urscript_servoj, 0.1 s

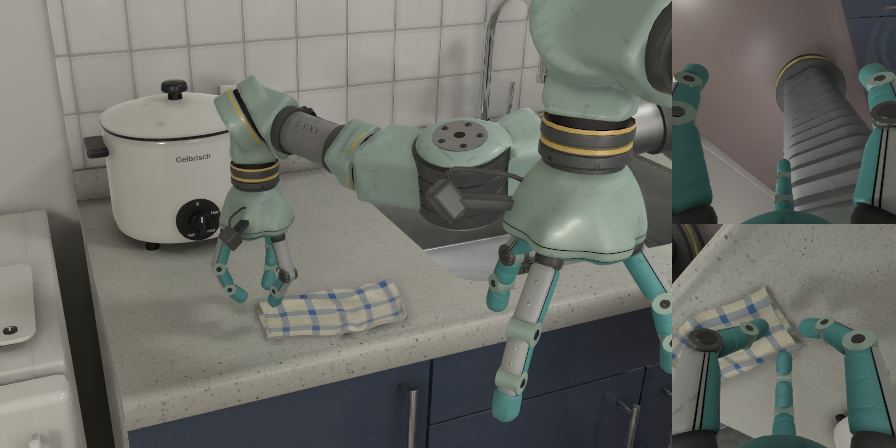R joints 78 1 79 64 67 116 144, 552 -492 902, 0 0 -100, 40 -91 0, 35, tips 0 -26 147, 22 13 146, -22 13 147. L joints 107 10 -91 95 -109 110 -41, 452 -22 1075, 0 0 -100, 0 -100 0, 142, tips 0 82 147, 71 -41 147, -71 -41 147. Torso joints 374. Camera 784 371 1398, -33 -85 -41, -93 37 0
servoj([1.3635, 0.0236, 1.3835, 1.1192, 1.1709, 2.0241, 2.5090]) # right
rq_move(192) # right
set_thumb([0.000, -0.026, 0.147]) # right
set_index([0.022, 0.013, 0.146]) # right
set_middle([-0.022, 0.013, 0.147]) # right
servoj([1.8693, 0.1809, -1.5967, 1.6533, -1.8983, 1.9168, -0.7206]) # left
rq_move(0) # left
set_thumb([0.000, 0.082, 0.147]) # left
set_index([0.071, -0.041, 0.147]) # left
set_middle([-0.071, -0.041, 0.147]) # left
set_torso([0.374])

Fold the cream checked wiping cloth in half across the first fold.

servoj([1.3431, 0.0252, 1.3843, 1.1107, 1.1979, 2.0079, 2.5198]) # right
rq_move(191) # right
set_middle([-0.023, 0.013, 0.147]) # right
